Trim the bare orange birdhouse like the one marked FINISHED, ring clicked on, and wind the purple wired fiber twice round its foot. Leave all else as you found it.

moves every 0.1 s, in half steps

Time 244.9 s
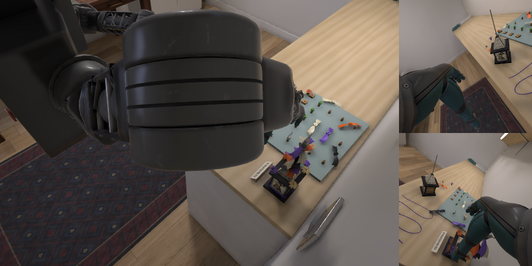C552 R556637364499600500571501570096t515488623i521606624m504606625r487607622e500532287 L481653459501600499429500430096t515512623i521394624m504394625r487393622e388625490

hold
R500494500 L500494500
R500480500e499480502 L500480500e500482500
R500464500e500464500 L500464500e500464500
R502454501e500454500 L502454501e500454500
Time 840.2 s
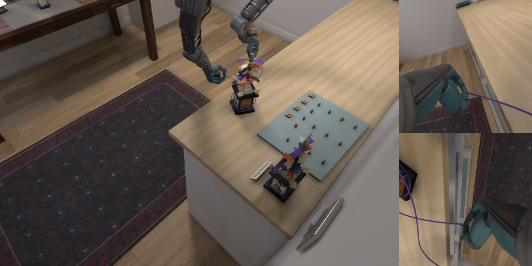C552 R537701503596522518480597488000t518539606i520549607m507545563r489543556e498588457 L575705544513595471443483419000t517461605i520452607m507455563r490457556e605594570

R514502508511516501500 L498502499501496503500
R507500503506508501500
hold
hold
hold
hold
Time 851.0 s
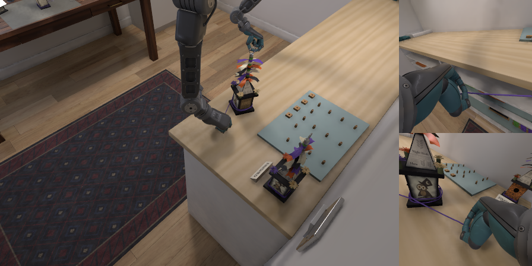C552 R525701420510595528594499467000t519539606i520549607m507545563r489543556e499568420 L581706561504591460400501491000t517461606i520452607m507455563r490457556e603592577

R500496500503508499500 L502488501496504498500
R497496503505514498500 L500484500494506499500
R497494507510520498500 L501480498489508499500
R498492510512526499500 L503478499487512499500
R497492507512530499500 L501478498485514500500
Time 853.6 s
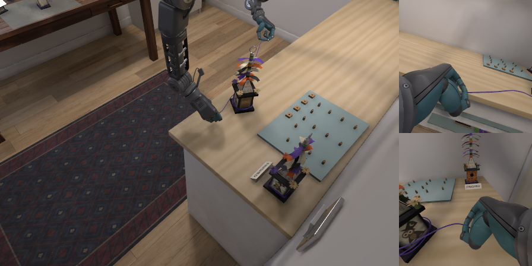C552 R523694429552581528542504409000t518539606i520549607m507545563r489543556e486568428 L588687555479568430405503531000t517461606i520452607m507455563r490457556e628589588

L500500500500500500500
hold
R499500502502500501500 L495502502502498501500
R497502503503498503500 L485504504504496502500
R492502507504496506500 L471508506507490503500
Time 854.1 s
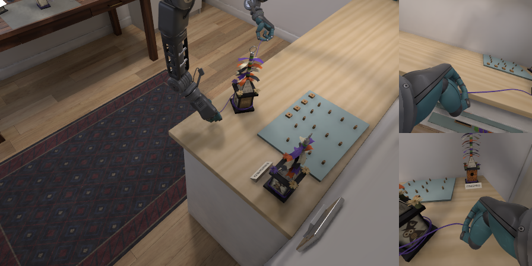C552 R522694429551581529543506410000t518539606i520549607m507545563r489543556e486567428 L587687556480569431405502530000t517461606i520452607m507455563r490457556e627589588

R489502510504496506500 L459512508514484504500
R486502511506496507500 L444514507517480506500
R487502514507494508500 L438514505518476508500
R488502512507494508500 L436514501521472512500
R488502512506494507500 L435510499522470514500
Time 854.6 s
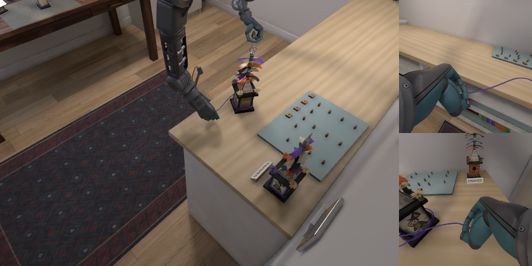C552 R519695433544583535546513412000t518539606i520549607m507545563r489543556e485565426 L573691558488578439401492510000t517461606i520452607m507455563r490457556e614590587

R491502509505496504500 L433506494521466516500
R495502506505496502500 L433504487522464519500
R497500503 L436502482521460523500
R497500501 L441498480519456526500
R497500503501498498500 L440492477517454530500
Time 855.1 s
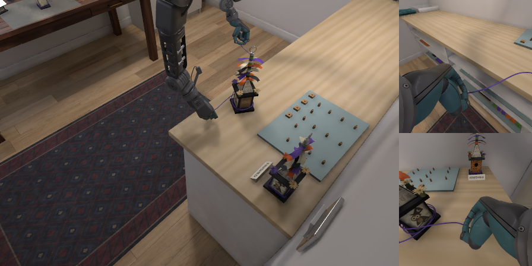C552 R517695434541582539548517414000t518539606i520549607m507545563r489543556e485565425 L556692555492587451407475472000t517461606i520452607m507455563r490457556e601590585

L447490472516452532500
R500500500502496496500 L451488469514452533500
R500500500502496496500 L454486466509452533500
R500498500502496496500 L457486463505450533500
R500498500502496495500 L463486461503450532500
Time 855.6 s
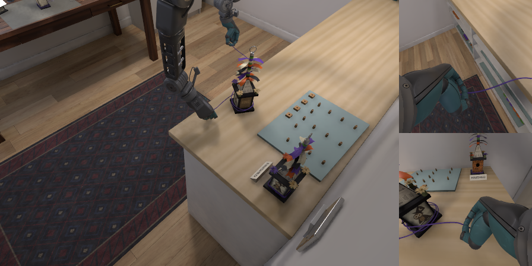C552 R517695435542581542552517416000t518539606i520549607m507545563r489543556e486565426 L542689546487588455440457433000t517461606i520452607m507455563r490457556e597589584

R501498498502496495500 L469486462500456529500
R500500500502496495500 L476488465497464525500
L483492475497474516500
R500500500501498498500 L492496483498484510500
R500498500 L495498491
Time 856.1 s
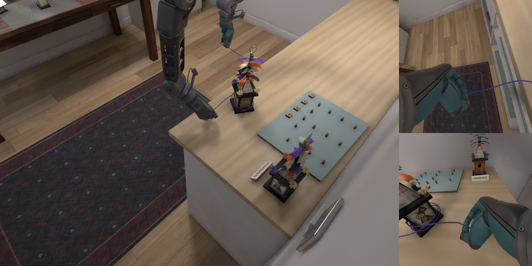C552 R517694435543578544555516418000t518539606i520549607m507545563r489543556e487567426 L536686537484585450472447420000t517461606i520452607m507455563r490457556e597589585

L501500498499498502500
hold
hold
hold
R500500500500502500500 L493502501503496503500
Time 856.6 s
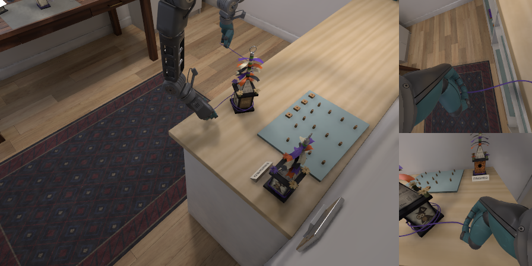C552 R517694435543578545555516418000t518539606i520549607m507545563r489543556e487566426 L536686537484585449473447420000t517461606i520452607m507455563r490457556e597589585

R500500500498506499500 L486506502506490507500
R498500499496512498500 L475510506510480516500
R497502501496518498500 L466516511515472525500
R498502504496522498500 L463522514519466531500
R499500502495522498500 L465526515522464530500
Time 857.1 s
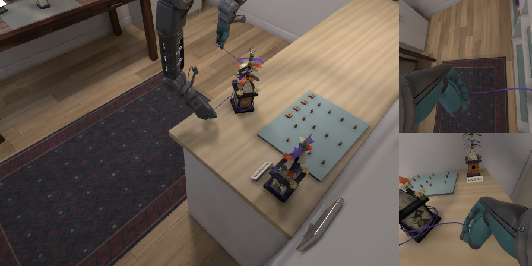C552 R517694435549579537545513411000t518539606i520549607m507545563r489543556e485567428 L529690539480587455499454411000t517461606i520452607m507455563r490457556e594588584

R499500502495518496500 L480528515525470522500
R498502504498512495500 L500526515527482512500
R499502502501504492500 L528520511525498498500
R499502502503496488500 L548516511522508486500
R499502502506492487500 L560512508518514480500
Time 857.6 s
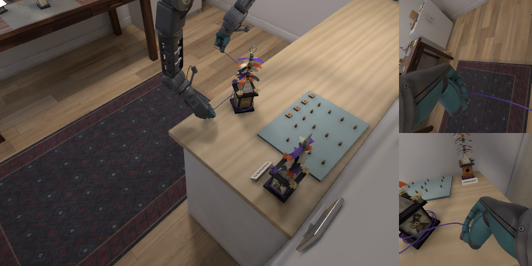C552 R517695435557576532538510408000t518539606i520549607m507545563r489543556e486570432 L532696544480594472513474404000t517461606i520452607m507455563r490457556e593590579

R500500500505490489500 L566508506515516476500
R500500500504488491500 L567506502512516475500
R498500499505486494500 L565506501511516476500
R500502500504486495500 L566504499510516478500
R499500497503486499500 L568504496508516477500
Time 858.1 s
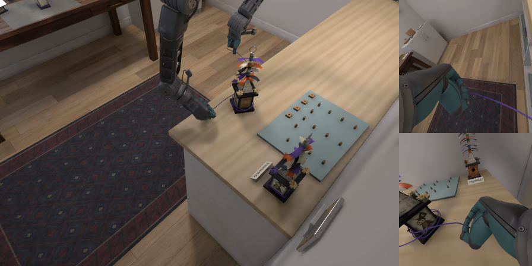C552 R517695435558570542549511414000t518539606i520549607m507545563r489543556e489574434 L550698545497599485494485401000t517461606i520452607m507455563r490457556e596591574

R500500500502486501500 L567504493507518479500
R500500500501484503500 L566504490506518481500
R500500500501482503500 L565504488505518480500
R500498500500480504500 L566504486504518482500
R498498499500480504500 L566504481503518484500
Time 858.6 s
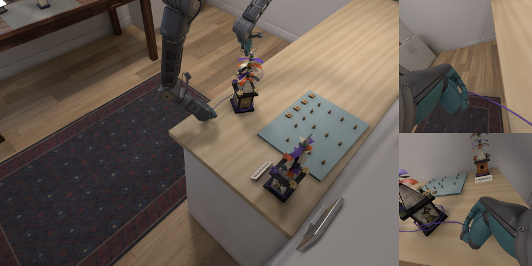C552 R517695436550570551562513422000t518539606i520549607m507545563r489543556e491573431 L569699543513599489476493403000t517461606i520452607m507455563r490457556e601593569

R501500498499478506500 L566504480501518483500
R500500500499478508500 L565504479501518483500
R500498500499478508500 L561502477500518485500
R500498500499480508500 L555502477500516487500
R503498499499482506500 L549502480499514488500
